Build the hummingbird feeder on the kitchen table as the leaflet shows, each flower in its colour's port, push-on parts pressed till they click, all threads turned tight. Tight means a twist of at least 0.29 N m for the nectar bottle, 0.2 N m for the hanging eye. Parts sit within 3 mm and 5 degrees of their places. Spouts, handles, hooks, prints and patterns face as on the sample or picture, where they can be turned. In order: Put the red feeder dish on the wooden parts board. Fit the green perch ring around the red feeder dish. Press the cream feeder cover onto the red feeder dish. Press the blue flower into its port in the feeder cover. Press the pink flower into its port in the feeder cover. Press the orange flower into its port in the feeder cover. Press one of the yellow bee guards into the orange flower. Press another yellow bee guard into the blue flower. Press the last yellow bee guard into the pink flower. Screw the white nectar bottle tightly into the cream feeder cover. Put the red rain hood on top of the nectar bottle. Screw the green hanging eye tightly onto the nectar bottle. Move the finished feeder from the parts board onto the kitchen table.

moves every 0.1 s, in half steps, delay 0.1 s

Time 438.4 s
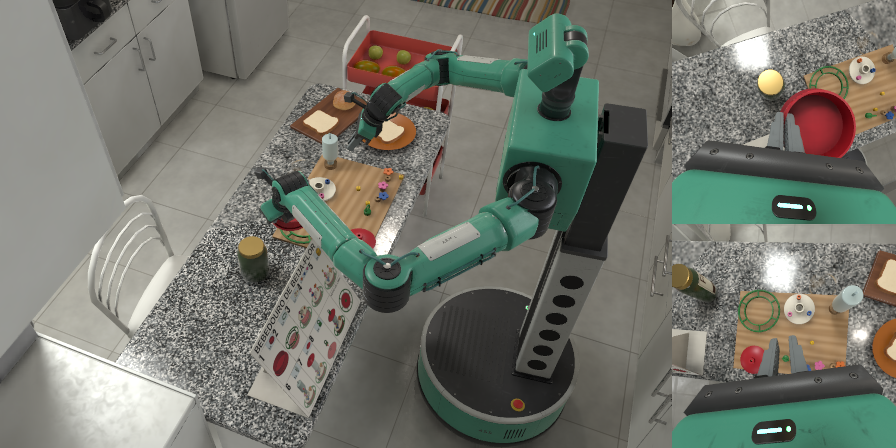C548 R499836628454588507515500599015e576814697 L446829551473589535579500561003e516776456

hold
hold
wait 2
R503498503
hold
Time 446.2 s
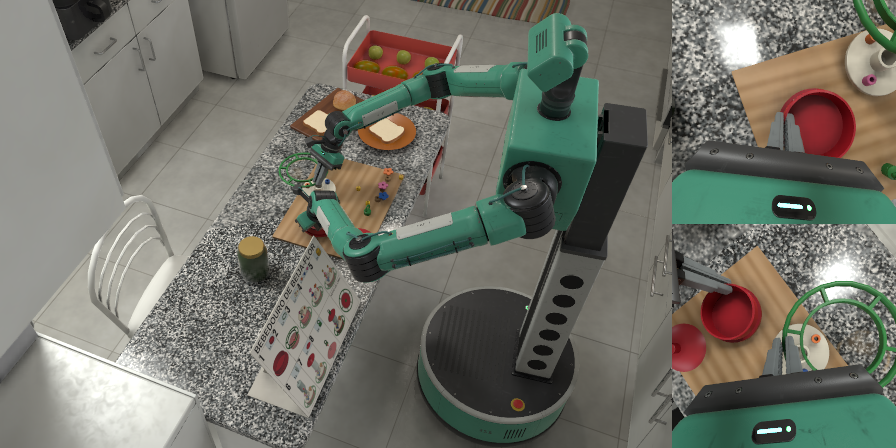C548 R472884638466589470435500576006e576822692 L463897601472589535578500563003e508812501

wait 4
R501498498 L502502499
hold
hold
R501498498
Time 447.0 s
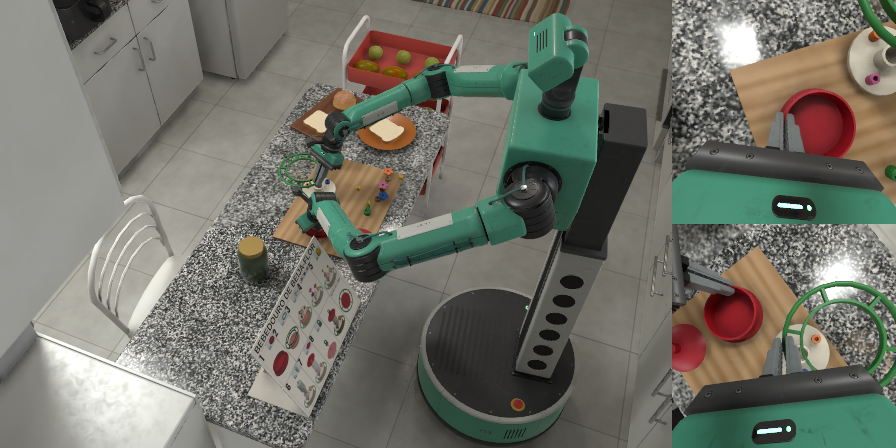C548 R472884638466589470435500576006e576822692 L463897601472589535578500563003e508812501

hold
hold
L502498499
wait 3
L502498499500500500519
hold
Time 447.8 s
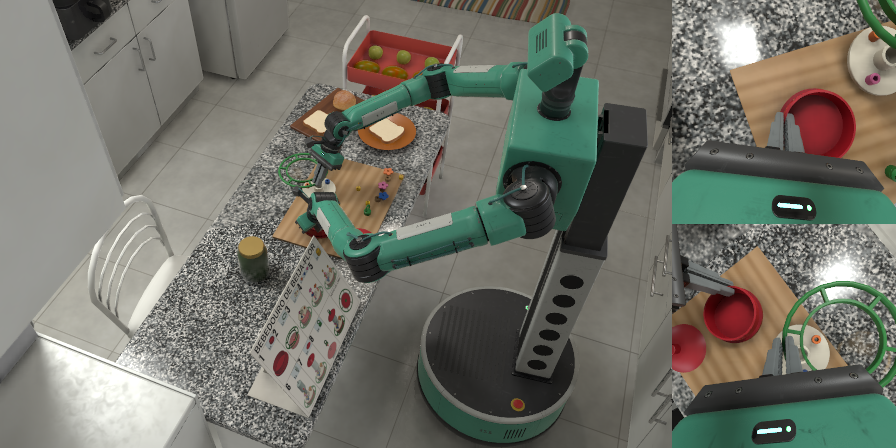C548 R472884638466589470435500576006e576822692 L463897601472589535578500563018e508812501

hold
hold
L502492501
L502476499
R504498493 L503454497
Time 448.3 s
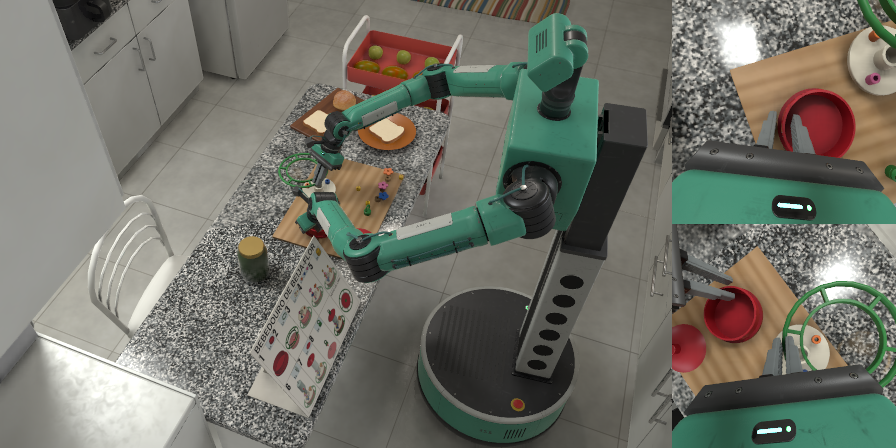C548 R472884638466589470435500576006e576822692 L463896601472589535578500563022e508811500

R512498478 L509434490
R519500460 L521424475502504501500
R526502443 L543430449503510503500
R534504426 L559440427505514504500
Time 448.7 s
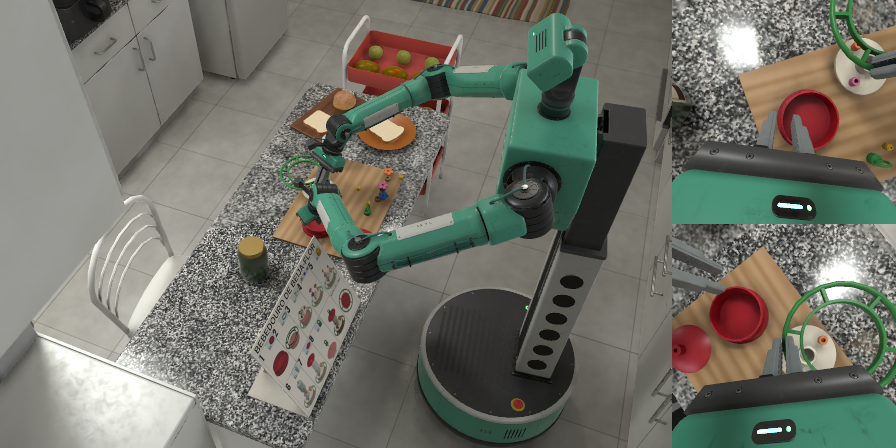C548 R474885632466589470435500576006e576823691 L466882598472589536579500561022e507803490

R541506412 L566446416507516504500e519466391
R545508404500498500500 L569448415507516504500e527466391
R545506402 L571452416508516502500e535468393
R542506408 L570450417508516502500
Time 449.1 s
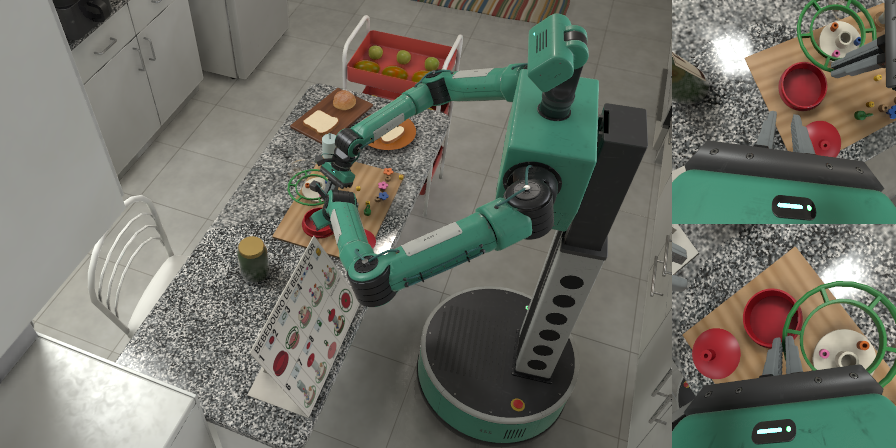C548 R483886614466589470435500576006e575827687 L480871581473586544585500552022e513796466

R536506423 L570452419505516504500
R529506439 L566454425505516504500
R521508460 L557460435506514502500
R513508476 L546466446504512501500
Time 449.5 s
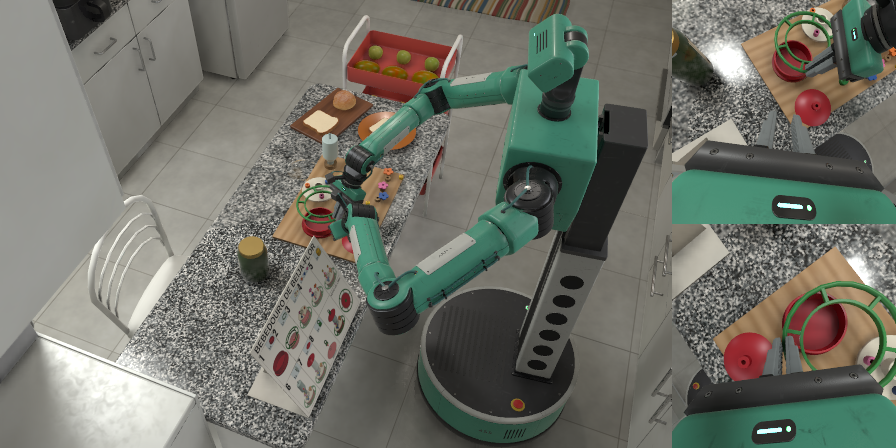C548 R489888598466589470435500576006e573831682 L494861564476583550591500542022e524791446

R506504491 L535474462504508501500
L525484476502506501500
Le506490491
L504498499
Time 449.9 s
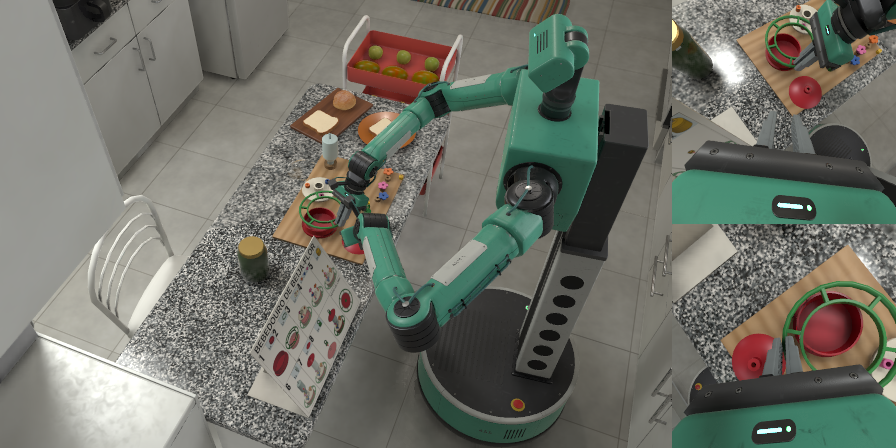C548 R490889596466589470435500576006e573832681 L500857556479582553593500537022e530788439

hold
hold
hold
hold
R503498503 L503498503
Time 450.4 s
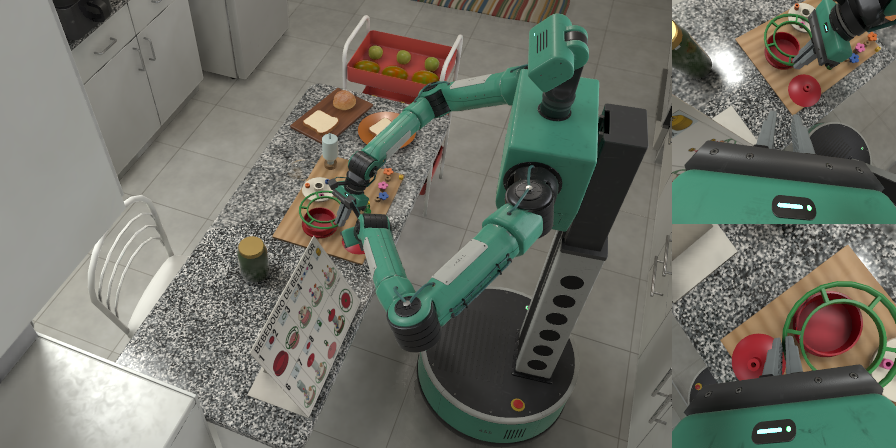C548 R490889596466589470435500576006e573832681 L500857556479582553593500537022e530788439

hold
L503498503
hold
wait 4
R494502492
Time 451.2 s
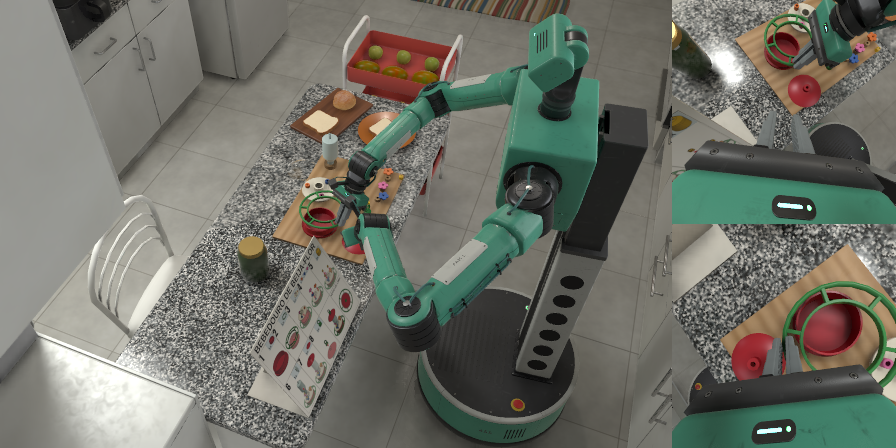C548 R491889596466589470435500576006e573832681 L500857557479582553593500537022e530788439

R487506480
R483508472
R482508476
R490506485
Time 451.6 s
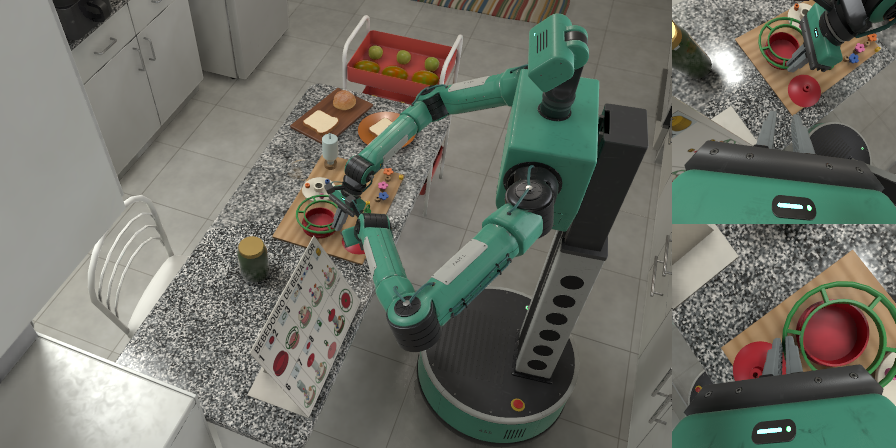C548 R487891591466589470435500576006e570833676 L500857556479582553593500537022e530788439

R499506496
R504510501
R503512503
R502514501
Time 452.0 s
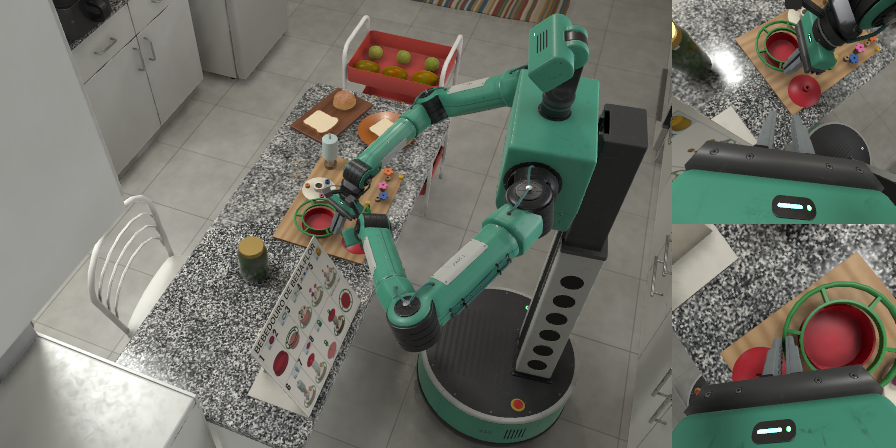C548 R486893591466589470435500576006e570834674 L500857557479582553593500537022e530788439

R502514501
R504518501500500500500
R504522501
R503522503
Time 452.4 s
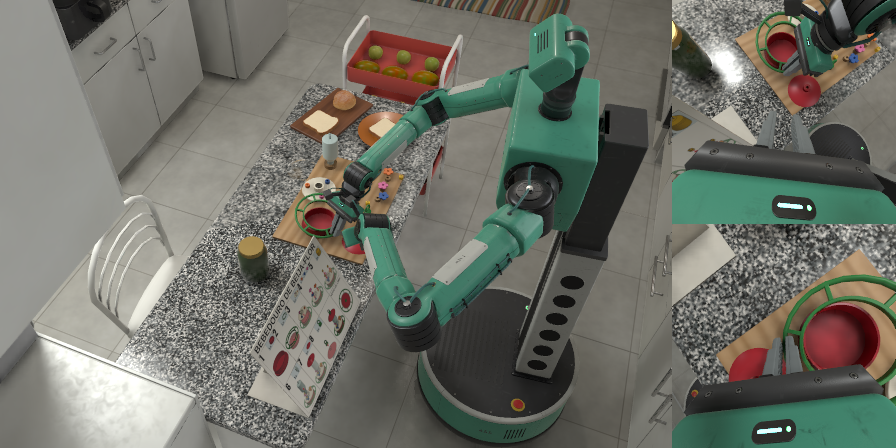C548 R486896591465589470435500576006e570835674 L500857556479582553593500537022e530788439

R503518503
R504506501
L504496501
hold
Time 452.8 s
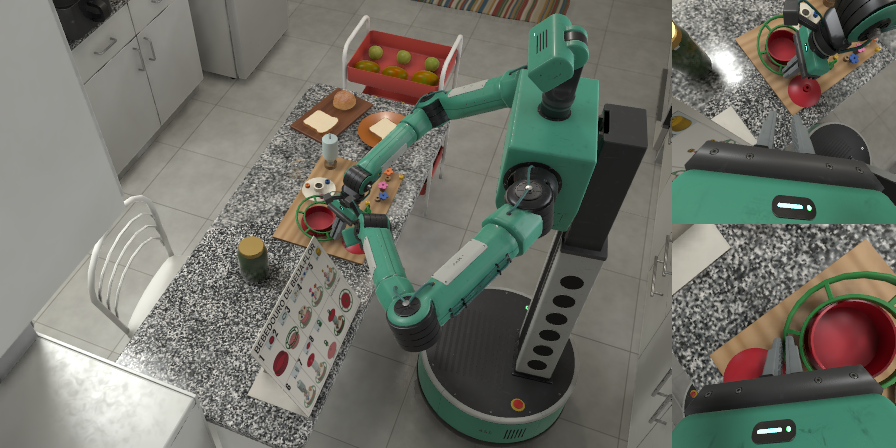C548 R486899591466589470435500576006e571836673 L500857557479582553593500537022e530788439

hold
R499492502498500499500
R499486502495500496500
R499480502489500493500
R499478504486500490500
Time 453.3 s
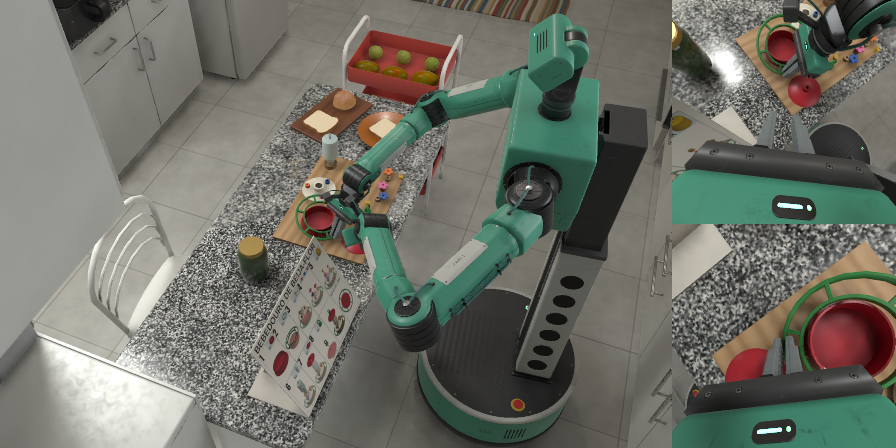C548 R486897591467589468435503576006e570835674 L500857557479582553593500537022e530788439

R497478503483500487500
R499480504481500487500
R499482502481500487500
R499486502481500487500
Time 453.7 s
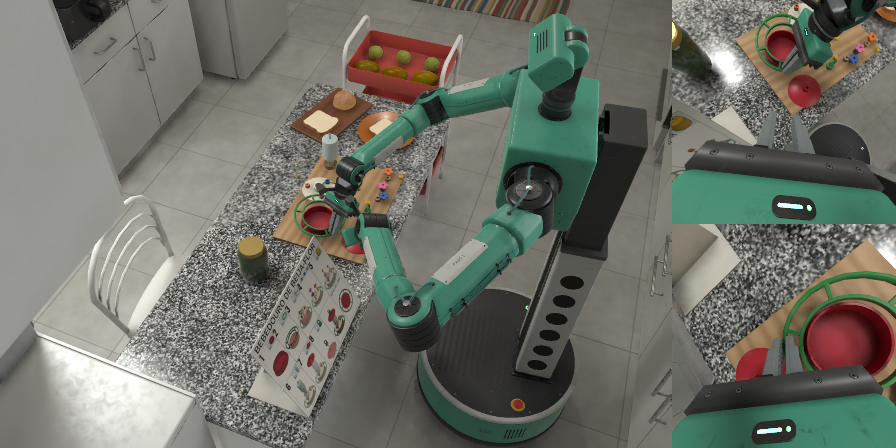C548 R485893591476587457436519574006e570834675 L500857557479582553593500537022e530788439

R500490500484500489500
R502494501489500493500
R504494501495500496500
hold
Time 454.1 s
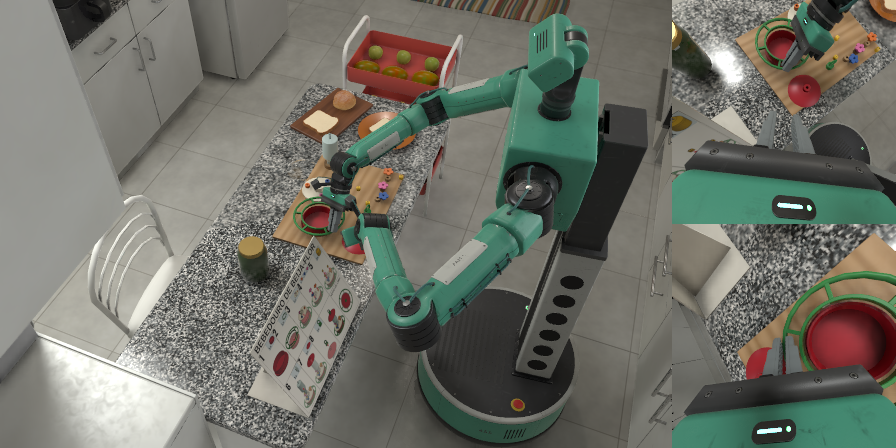C548 R485892591482584448438531572006e571835674 L500857557479582553593500537022e530788439

hold
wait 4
R499500502
R497502503
R498504501
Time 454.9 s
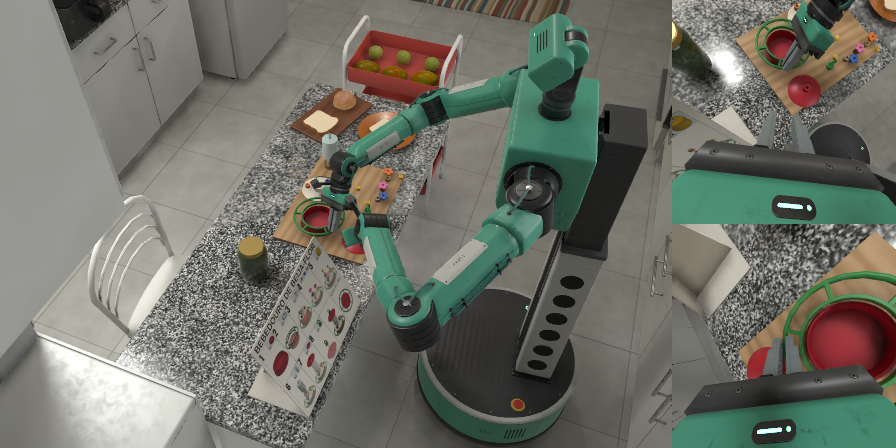C548 R484892592482584448438531572006e570835674 L500857557479582553593500537022e530788439

R501506502
R504508501
R503508503
R502510501
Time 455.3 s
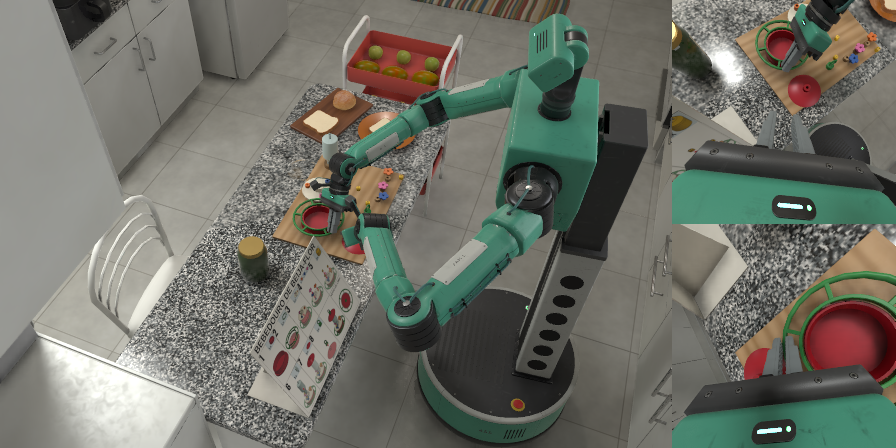C548 R484894592482583448438531572006e571836674 L500857557479582553593500537022e530788439

R502512501
R502512501
R501512502
R501510502
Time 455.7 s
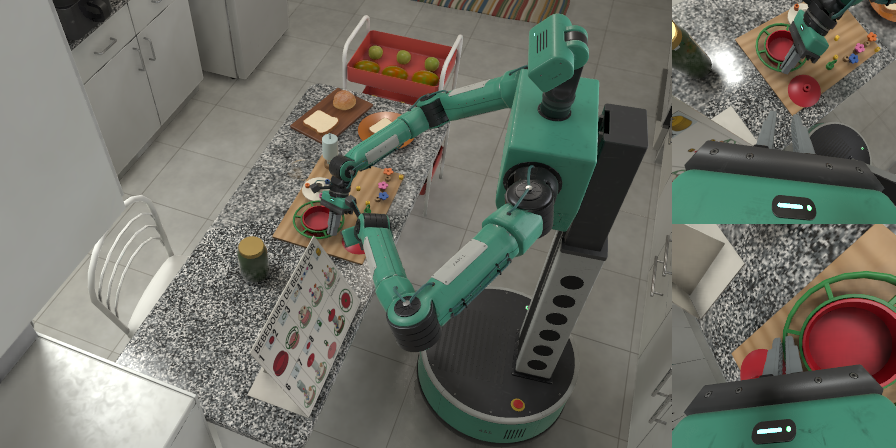C548 R484897592482584448438531572006e571837673 L500857557479582553593500537022e530788439

R504508501
R504504501
hold
hold
